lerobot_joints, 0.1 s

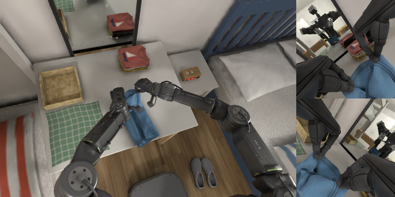R joints 74 16 -82 68 51 -42 40, 675 24 929, 13 19 -97, 90 38 20, 0, tips 12 38 105, 21 37 104, 6 46 108, -8 36 47, -19 35 43. L joints 98 29 -122 84 46 -32 84, 669 109 929, 18 -14 -97, -97 13 -20, 0, tips 12 -34 106, 20 -38 104, 4 -43 107, -8 -36 47, -18 -35 43. Torso joints 725. Base. Camera 333 229 1748, 32 -27 -91, -35 -92 15
{"right_j1.pos": 73.8, "right_j2.pos": 16.1, "right_j3.pos": -82.1, "right_j4.pos": 67.9, "right_j5.pos": 51.3, "right_j6.pos": -42.2, "right_j7.pos": 40.5, "right_grip.pos": 0, "right_thumb_x.pos": 12.3, "right_thumb_y.pos": 37.5, "right_thumb_z.pos": 105.1, "right_index_x.pos": 20.7, "right_index_y.pos": 37.2, "right_index_z.pos": 103.8, "right_middle_x.pos": 5.9, "right_middle_y.pos": 46.1, "right_middle_z.pos": 107.9, "right_ring_x.pos": -8.3, "right_ring_y.pos": 36.1, "right_ring_z.pos": 46.7, "right_little_x.pos": -18.6, "right_little_y.pos": 35.4, "right_little_z.pos": 42.9, "left_j1.pos": 98.1, "left_j2.pos": 29.3, "left_j3.pos": -122.3, "left_j4.pos": 83.6, "left_j5.pos": 46.2, "left_j6.pos": -32.0, "left_j7.pos": 83.8, "left_grip.pos": 0, "left_thumb_x.pos": 12.3, "left_thumb_y.pos": -33.9, "left_thumb_z.pos": 106.0, "left_index_x.pos": 19.6, "left_index_y.pos": -38.2, "left_index_z.pos": 104.2, "left_middle_x.pos": 3.8, "left_middle_y.pos": -43.2, "left_middle_z.pos": 107.4, "left_ring_x.pos": -8.5, "left_ring_y.pos": -36.3, "left_ring_z.pos": 47.1, "left_little_x.pos": -18.4, "left_little_y.pos": -35.2, "left_little_z.pos": 42.8, "t1.pos": 724.7, "forward.pos": 0.0, "left.pos": 0.0, "turn_left.pos": 0.0}

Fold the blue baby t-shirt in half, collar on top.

{"right_j1.pos": 74.3, "right_j2.pos": 13.4, "right_j3.pos": -81.7, "right_j4.pos": 61.5, "right_j5.pos": 54.5, "right_j6.pos": -40.4, "right_j7.pos": 35.8, "right_grip.pos": 0, "right_thumb_x.pos": 15.3, "right_thumb_y.pos": 63.6, "right_thumb_z.pos": 93.0, "right_index_x.pos": 16.8, "right_index_y.pos": 30.2, "right_index_z.pos": 100.3, "right_middle_x.pos": 3.7, "right_middle_y.pos": 29.0, "right_middle_z.pos": 98.4, "right_ring_x.pos": -8.4, "right_ring_y.pos": 36.0, "right_ring_z.pos": 46.7, "right_little_x.pos": -18.4, "right_little_y.pos": 35.5, "right_little_z.pos": 43.0, "left_j1.pos": 97.7, "left_j2.pos": 27.0, "left_j3.pos": -122.9, "left_j4.pos": 78.3, "left_j5.pos": 50.1, "left_j6.pos": -29.4, "left_j7.pos": 80.4, "left_grip.pos": 0, "left_thumb_x.pos": 13.3, "left_thumb_y.pos": -50.4, "left_thumb_z.pos": 100.9, "left_index_x.pos": 17.7, "left_index_y.pos": -34.0, "left_index_z.pos": 102.2, "left_middle_x.pos": 4.2, "left_middle_y.pos": -33.5, "left_middle_z.pos": 102.4, "left_ring_x.pos": -8.6, "left_ring_y.pos": -36.5, "left_ring_z.pos": 47.0, "left_little_x.pos": -17.8, "left_little_y.pos": -34.4, "left_little_z.pos": 42.6, "t1.pos": 724.6, "forward.pos": -10.0, "left.pos": -0.8, "turn_left.pos": 0.0}
